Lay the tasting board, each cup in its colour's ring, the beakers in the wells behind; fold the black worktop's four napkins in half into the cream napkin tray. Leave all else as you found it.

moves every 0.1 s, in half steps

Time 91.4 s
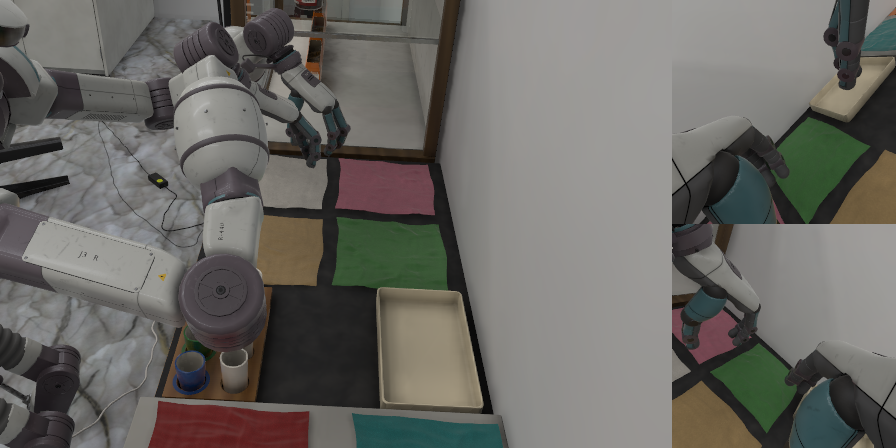C535 R477656523499600500598501521119t521486652i530630654m506630655e468653416 L494671568500600500407500538062t521483653i530401655m506401654e397683633

Re500438465
Re498438466
Re495432472
Re493434475
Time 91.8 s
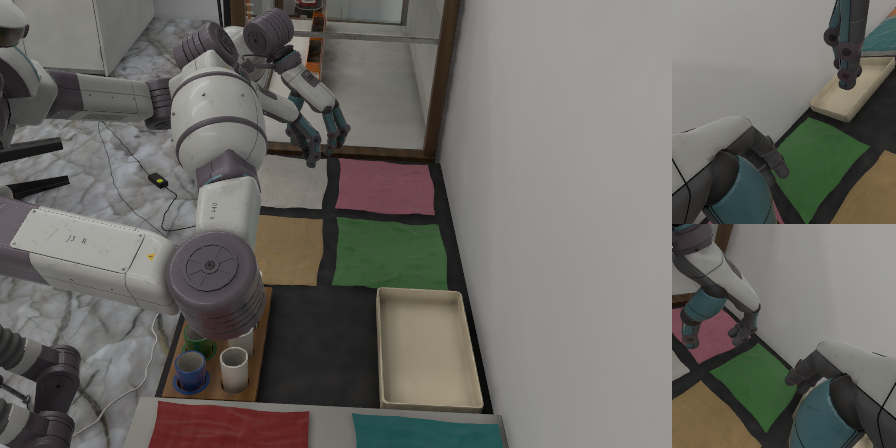C535 R477656523499600500598501521119t521486652i530630654m506630655e467639410 L494671568500600500407500538062t521483653i530401655m506401654e397683633

Re492434477
Re490434478
Re488434480
Re488438480
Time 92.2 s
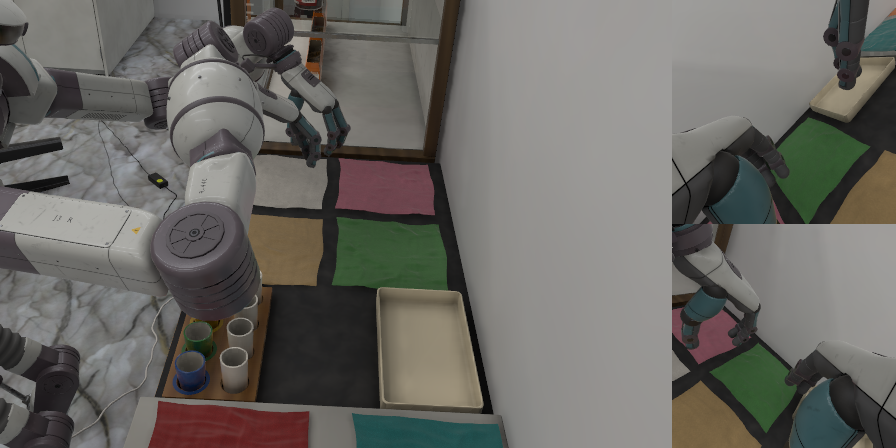C535 R477655523499600500598501521119t521486652i530630654m506630655e465625405 L494671568501600500407500538062t521483653i530401655m506401654e397683633

Re487438484 Le502506500
Re486440488
Re483434487
hold
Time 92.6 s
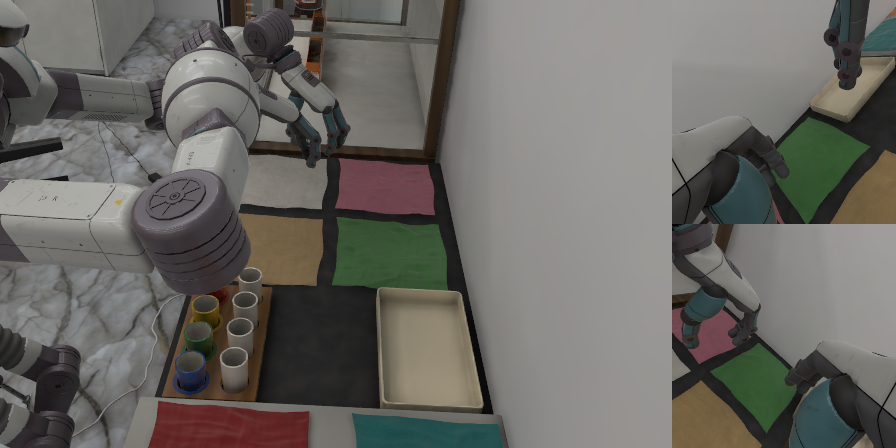C535 R477655523499600500598501521119t521486652i530630654m506630655e462612403 L494671568500600500407500538062t521483653i530401655m506401654e397683633

hold
hold
hold
hold
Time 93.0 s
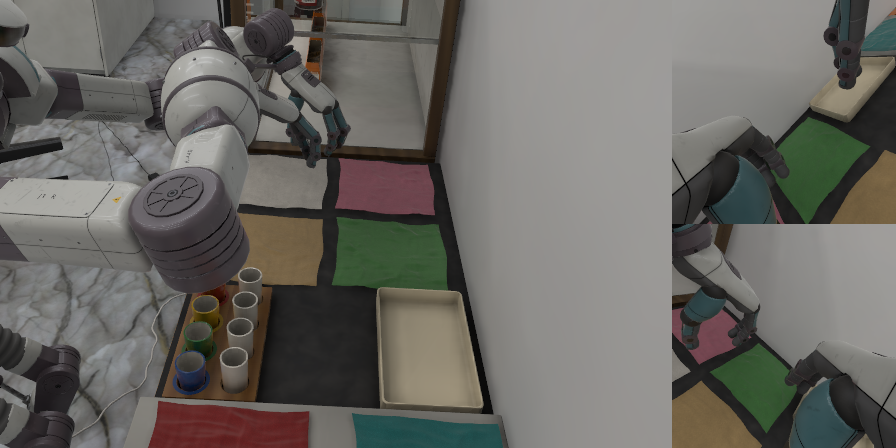C535 R477656523499600501598501521119t521486652i530630654m506630655e462610402 L494671568500600500407500538062t521483653i530401655m506401654e397683633

R502502500 L500500500t500499500
R510508498t500503501i500497501m500496500 L506504499500498500500i499501500m500501500
R524518498500502500500t500507501i500493501m500493500e499504496 L516510499
R540528497500504500500t500510501i500490501m500490500 L526518499500496500500
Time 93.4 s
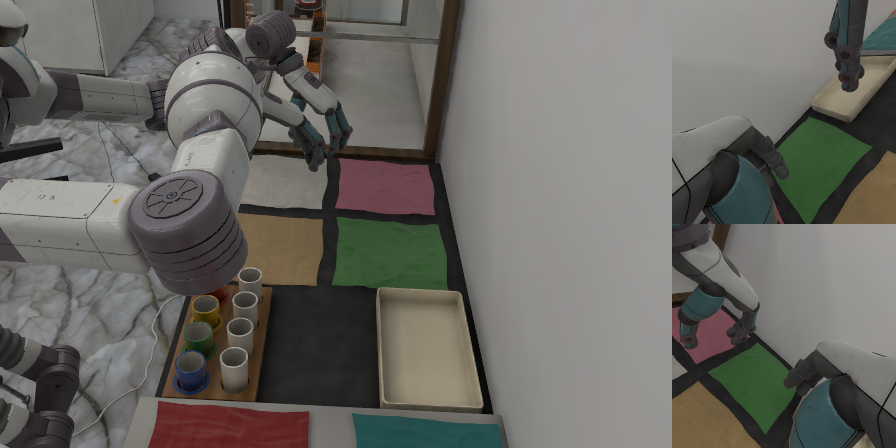C535 R479657523499600500598501521116t521490653i530626655m506626654e462611402 L496672568500600500407500537061t521483653i530402655m506401654e398683633

R550536497500504500500t500510500i500490500m500490500 L535522500500492500500
R562546494500504500500t500510500i500491500m500489500 L542526498500492500500
R572552493500506498500t500510500i500490500m500489500 L548530495500492500500
R576556492500508498500t500511500i500490500m500489500e506532499 L552534494500490500500
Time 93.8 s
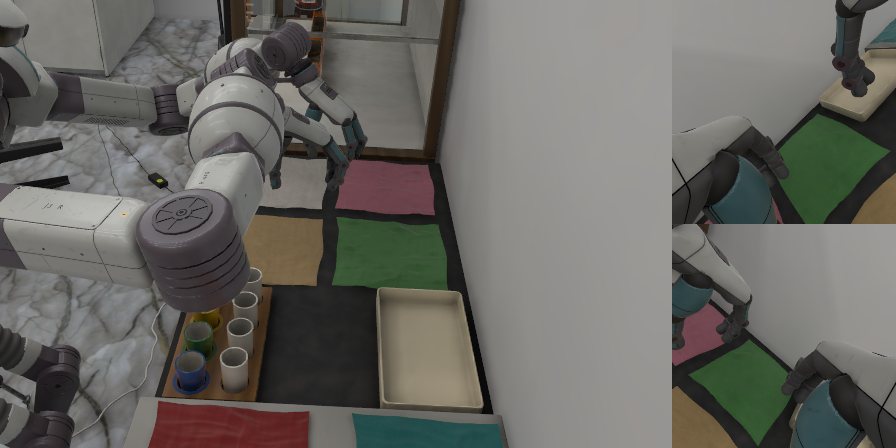C535 R492666522499600500598501517089t522503653i530612655m506612654e463617401 L504677568500600500405500532060t521483653i529402655m506401654e401685629

R576560494500506498500t500511500i500490500m500490500e504530499 L552534496500488498500
R578558494500506498500t500511500i500490500m500490500e505528505 L550532497500490498500
R578558494500506498500t500505500i500497500m500498500e505528507 L550532497502490500500
R578554494502506498500t500499500m500499500 L552530496502490498500
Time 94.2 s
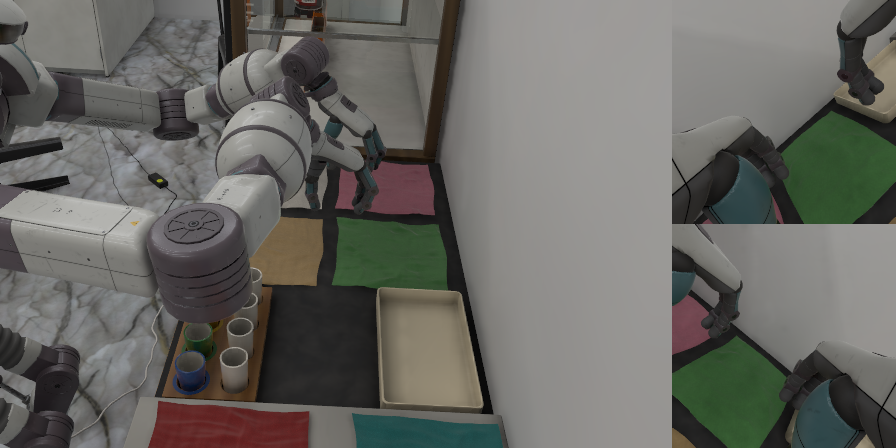C535 R508678520499600499599501513065t522516653i530601655m506601655e464623402 L515684567499600500403499524060t521483653i529402655m506401654e405685624

R576562492502508500500t499500500i500498500m500497500 L552538494500490498500
R578560494502508498500t500502500i500498500m500499500 L556540496500488500500
R577558496500508498500t501513499i500492499m500496499e510530519 L562544496500486500500
R570566495500506498500t500501500i500499500m500499500e508528519 L564556496500486498500e527514469
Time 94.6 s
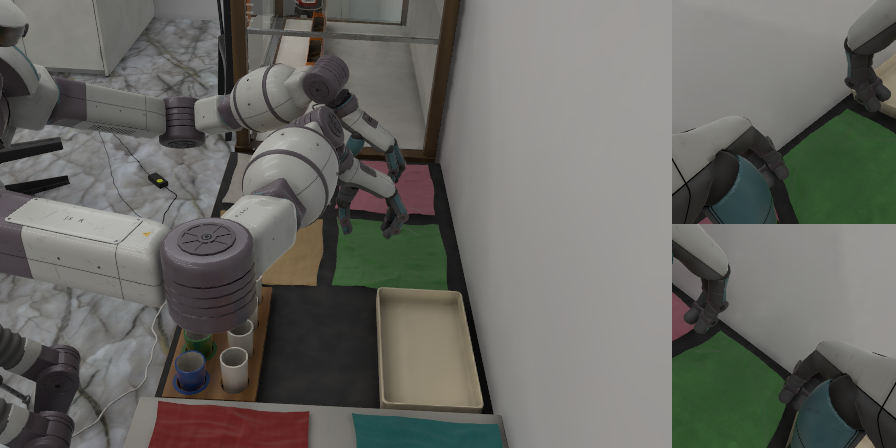C535 R527694518499600499600501506056t522521653i530596654m506599654e466630406 L529694566499600500401499514060t521482653i529402655m506402654e411687617

R564570496502506498500t500502500i500498500m500498500e508532519 L562566496502486498500
R555566498t499496500i500502500m500500501e505532517 L555562498
R540574497t500498500e505538517 L540574497
R528564499 L530564498500500498500
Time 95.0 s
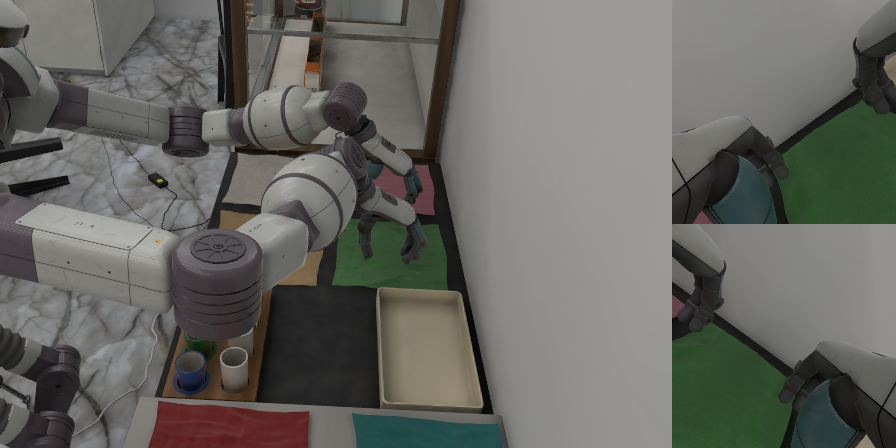C535 R537708517499600500600501504060t521518653i530598655m506598655e467637410 L540708565499600500400499510060t521482653i529402655m506402654e415690610

R518554499 L520556498
R512538500 L512540500
R506526501 L506526501
L502512500
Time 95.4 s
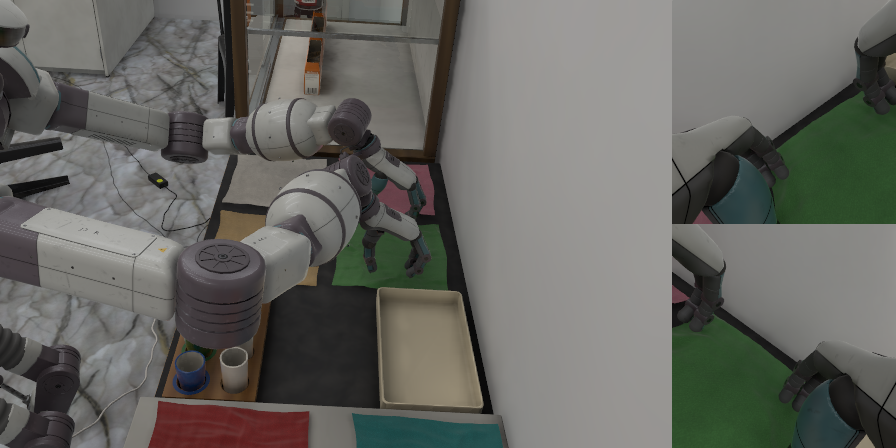C535 R540716517500600500600500504060t521518653i530598655m506598655e467643411 L543716565500600500400500510060t521482653i529402655m506402654e415693608

R500504500 L500506500
R500500500
hold
R500500500
R500508500 L500508500
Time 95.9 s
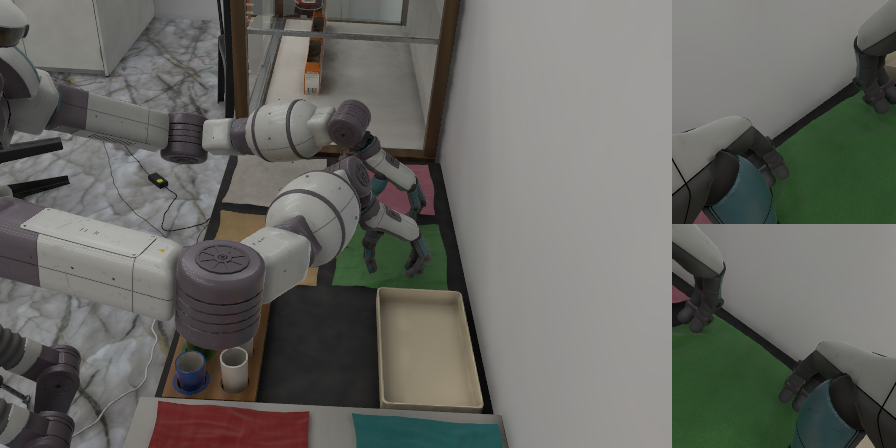C535 R540716517500600500600500504060t521518653i530598655m506598655e467643411 L543716565500600500400500510060t521482653i529402655m506402654e414693608

R500516500 L500516498
R500522502 L500522498
R502522502e501504506 L502520498
R502518502 L502518500
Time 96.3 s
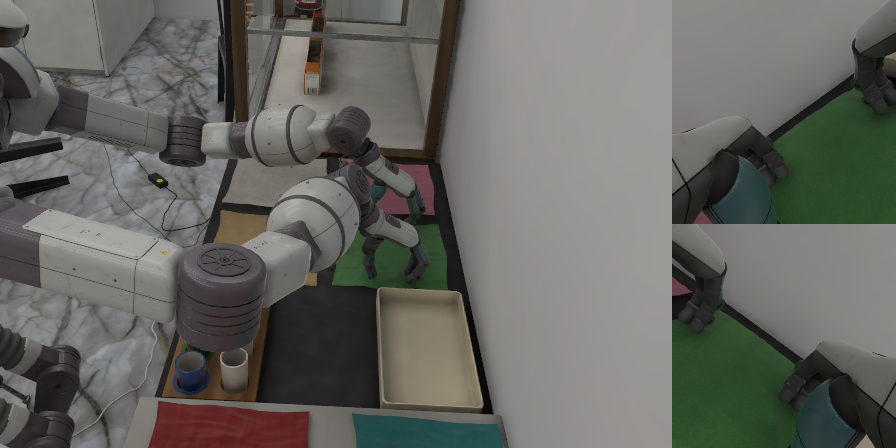C535 R540721517500600500600500504060t521518653i530598655m506598655e468645412 L543721565500600500400500510060t521482653i529402655m506402654e414695607

R500512500 L500514500
R498510500 L498510500
R500506500 L500506500
R500504500
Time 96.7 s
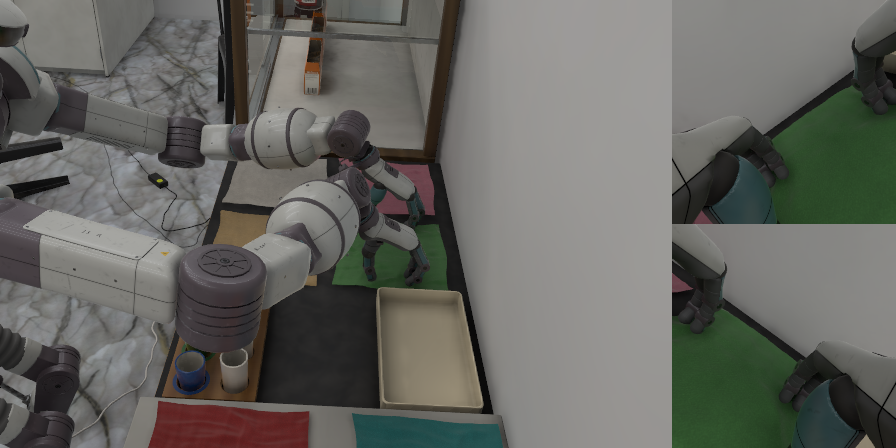C535 R540722518500600500600500504060t521518653i530598655m506598655e468646412 L543723565500600500400500510060t521482653i529402655m506402654e413696607

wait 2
R500504500m500500499 L500504500
R500506500 L500506500
hold
L500506500
hold
Lm500500501
Rt500501500i500498500m500499500 Lt500499500i501502500m500501501
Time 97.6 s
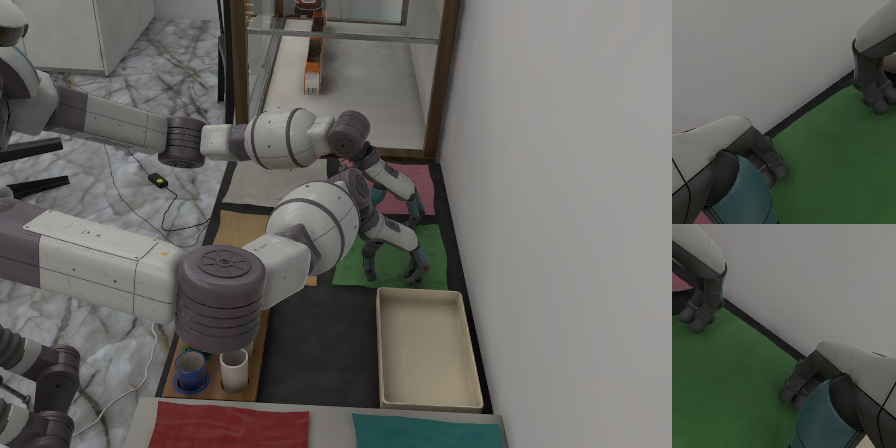C535 R540723518500600500600500504060t521518653i530598654m506598654e467646412 L543723565500600500400500510060t521482653i529402655m506402654e413696607

Rt500505500i500495500m500496500 Lt500495500i500505500m500505500
Li500505500
Ri500495500m500496500 Li500505500m500505500
Rt500504500i500495500m500496500 Lt500495500i500505500m500505500
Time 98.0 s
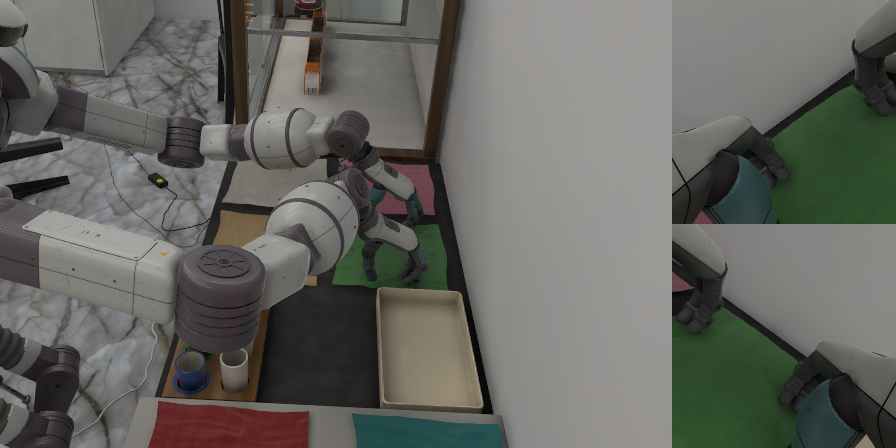C535 R540723518500600500600500505053t521520653i530593655m506594654e467646412 L542723565500600500400500510053t521480653i530408655m506406655e413696607

Rt500504500i500495500m500496500 Li500505500m500505500
Rt500505500i500495500m500496500 Lt500495500i500505500m500505500
Rt500505500i500495500m500496501 Li500505500m500505500
Rt500505500i500495500m500496501 Lt500494500i500505500m500505500
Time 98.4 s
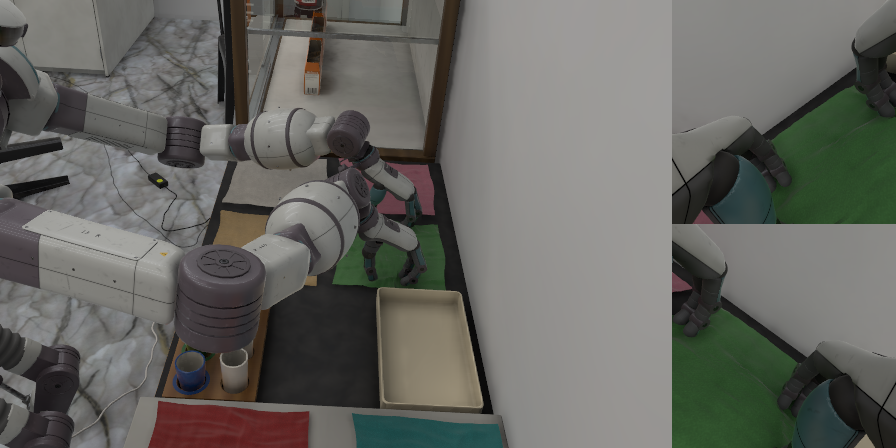C535 R540723518500600500600500505046t521522654i530587655m506589655e467646412 L542723565500600500400500510046t521479654i530414655m506411655e413696607

Rt500506500i500495500m500495500 Lt500493500i500505500m500505500
Rt500506500i500494500m500494500 Lt500498500i500506500m500505500
Rt500507500i500494500m500494500 Li500506500m500505500
Rt500507500i500494500m500495500 Li500506500m500505500
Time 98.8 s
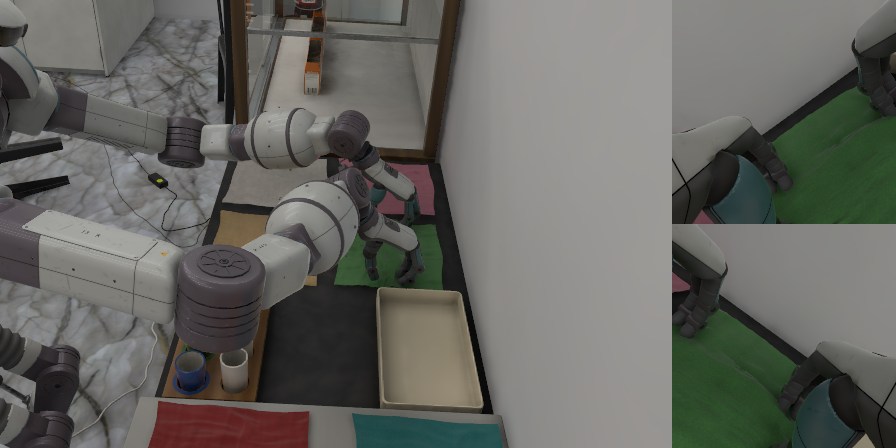C535 R540723518500600500600500505036t521525654i530581655m506582655e467646412 L543723565500600500400500510039t521478654i530420655m506417655e413696607

Rt500508500i500493500m500494500 Li500507500m500505500
Rt500509499i500493499m500494499 L500508500i500508500m500505500
Rt500509499i500493499m500494500 Li500509499m500505500
Rt500509499i500493500m500495500 Li500504499m500506500
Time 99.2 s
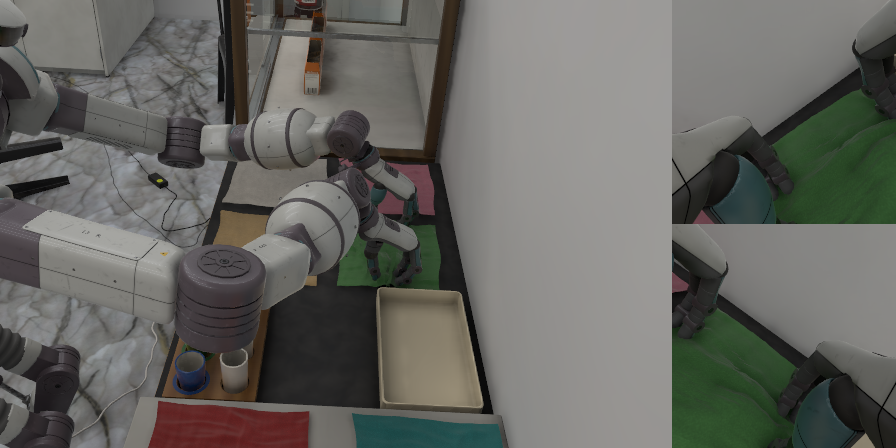C535 R540723518500600500600500505023t521531654i530574655m506574655e468646412 L543722565501600500400501510032t521477654i530425656m506424655e413696607

Ri500495500m500495500 Lm500506500
Rt500507500i500494500m500495500 Lm500506500
Rt500508500i500494500m500495500 Li500502499m500506500
Rt500509499i500494500m500495500 Lm500506500
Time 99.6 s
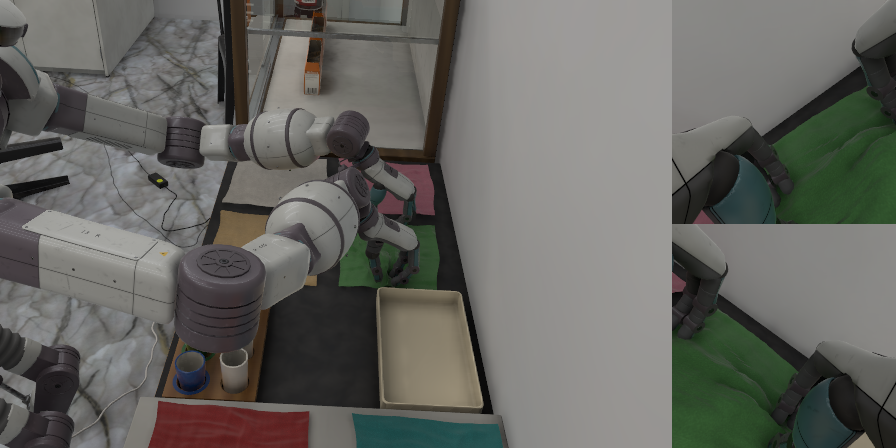C535 R540722518500600500600500505011t521536654i530567655m506568655e467646412 L543723565501600500400501510028t521477654i530425655m506431655e413696607

Rt501511499i500493499m500495500 Lm500506499
Rt501510499m500495500 Lm500506499
Ri500496499m500494499 Lt501485498i500507498m500503498
Rt500509499 Lt502475495i500513496m500504497
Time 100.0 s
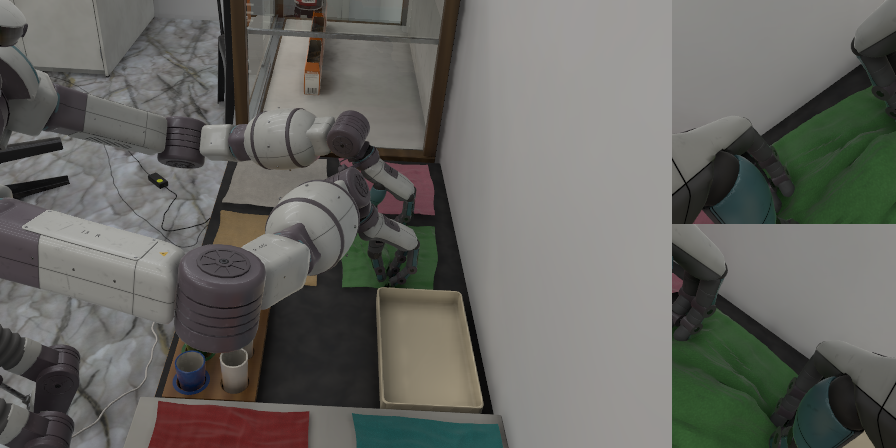C535 R540722518500600500600500505001t521541655i530562655m506563655e467646412 L542723565500600500400500510016t521471653i530430654m506437653e413696607

Rt501509498i500496499m500498499 Lt503467491i499517493m500506496
Rt502520494i499489496m500494497 Lt502475493i499514495m501507498
Rt503530489i499483493m501490495 Lt501486496m501505499
Rt504533487i499481491m501489494 Lt501486496i500511496m500504499
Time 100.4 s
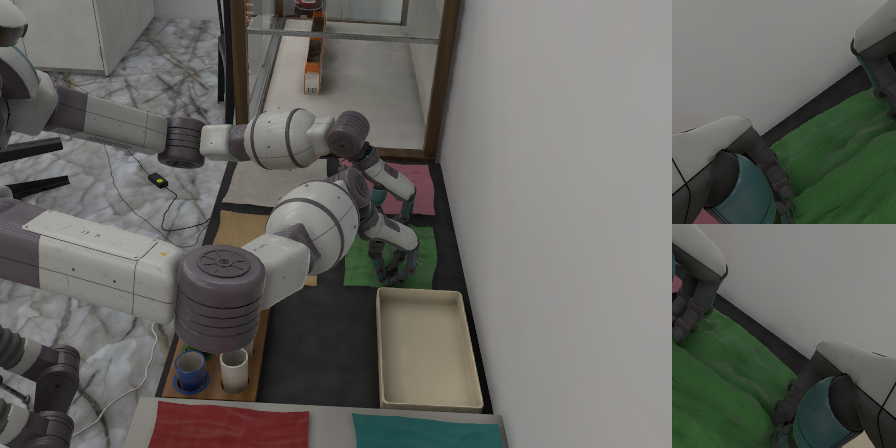C535 R540723518500600500600500505000t521544654i534558653m506561655e467646412 L543723564500600500400500510000t523453650i529437652m507444651e413696607

Ri496483492 Lt501485495i500513495m500504499
Rt504531488i495485493 Lt501484495i500514495m500504499
Ri498483492 Li500515495
Lt501484495i500515495
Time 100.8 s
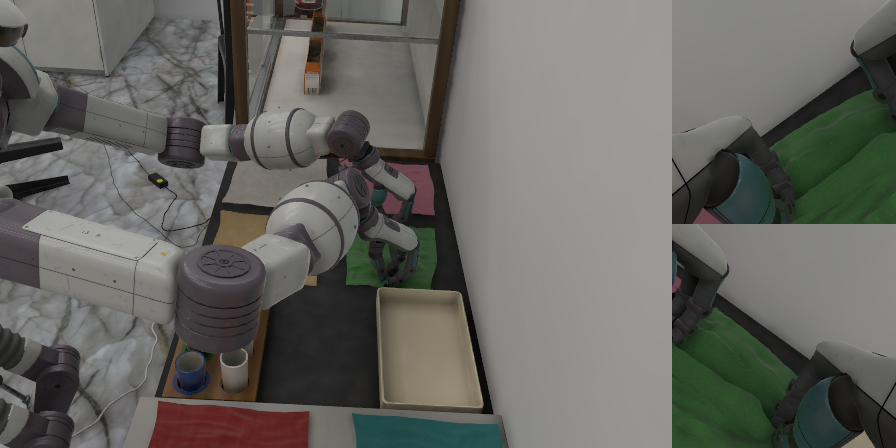C535 R540723518500600500600500505000t519545654i530560654m506561654e468646412 L543722564500600500400500510000t523450650i530439653m506446651e413696607

Li499516494
Ri499482492 Lt502484494
Li499516493
Li502517493
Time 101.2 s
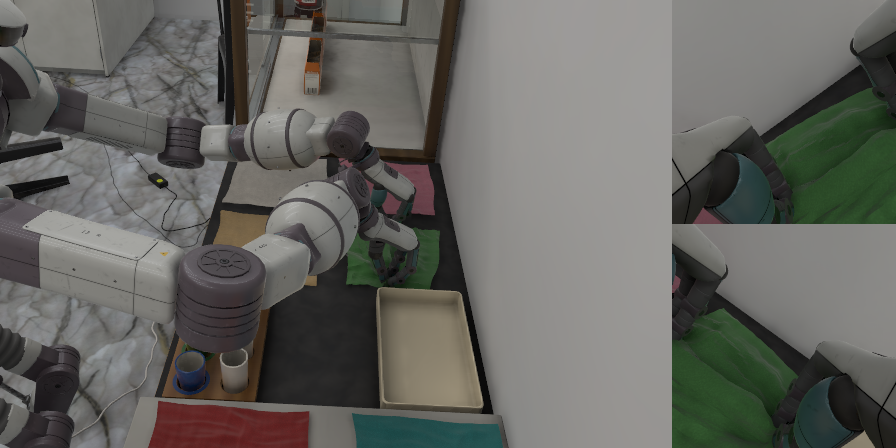C535 R540723518500600500600500504000t519545654i530560654m506561654e468646412 L542723565500600500400500510000t521451651i526439654m506446651e413696607

Lt503482493
hold
hold
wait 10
R502502498 L500500498
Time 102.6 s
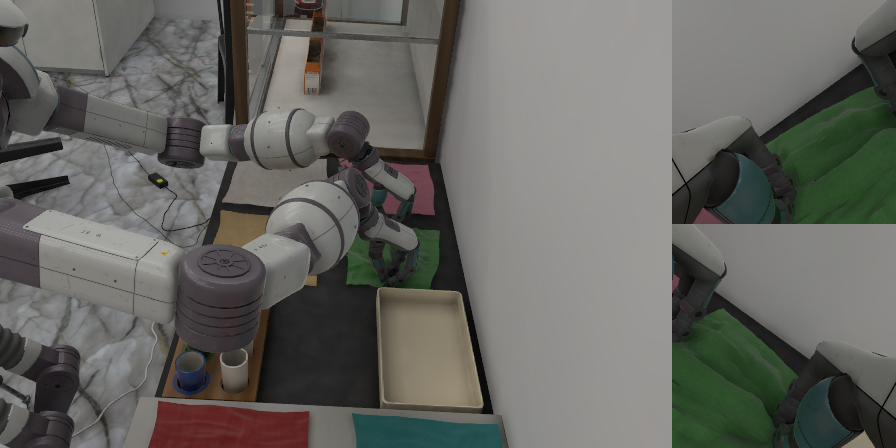C535 R540723518500600500600500504000t519545654i530560654m506561654e468646412 L543723565500600500400500510000t522451651i532441654m506446651e413696607

R502496498 L500494498
R502490498 L502488500
R500484500 L500482500
R500478500 L500478500
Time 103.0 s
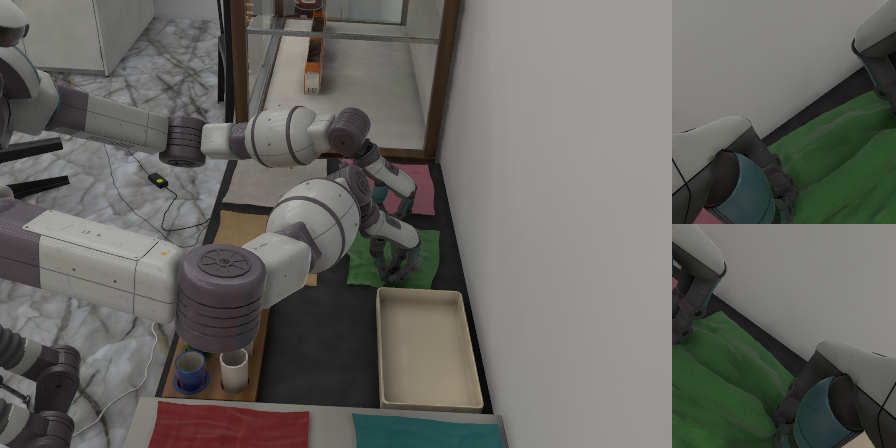C535 R540720517500600500600500504000t519545654i530560654m506561654e467645412 L543720565500600500400500510000t522451651i532440654m506446651e414695607

R500474500 L500476500
R500474500 L500474500
R500476500e502482502 L500474500i497513493m500498499
R500476500 L500476500
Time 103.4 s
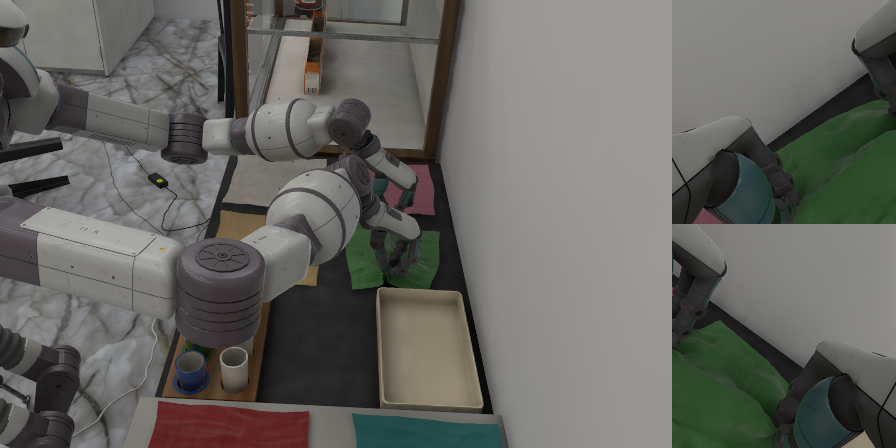C535 R540715517500600500600500504000t519545654i530560654m506561654e468642411 L543715565500600500400500510000t522450650i533440654m506444651e415693607

R500478500 L500480500t501488496i497509495m500497500
R500486500 L500486500t500497499i496504498m500496502
Lt499505501i497500500m499494503
Lt499508501i499499500m499494503
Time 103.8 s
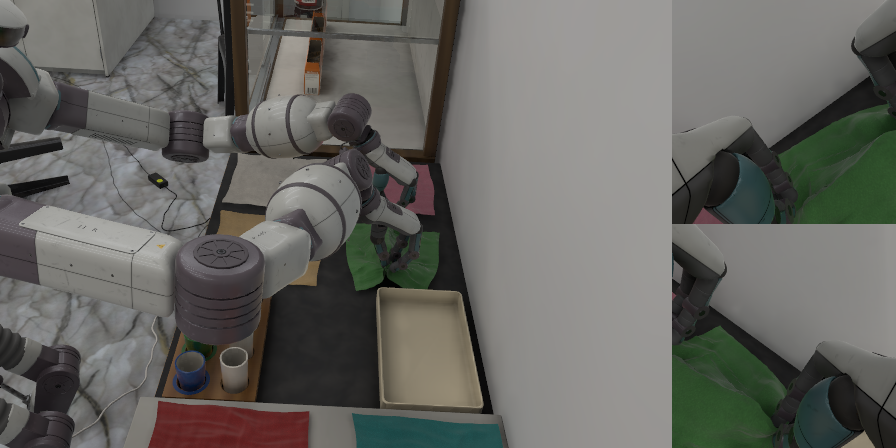C535 R540712517500600500600500504000t519545654i530560654m506561654e468641411 L543712565500600500400500510000t521453651i530438654m506439653e415692608

Lt499506501i500499500
Lt500498500i500502499m500501500
Lt502486496i499509496m501505498
Lt500501502i500490501m500491501
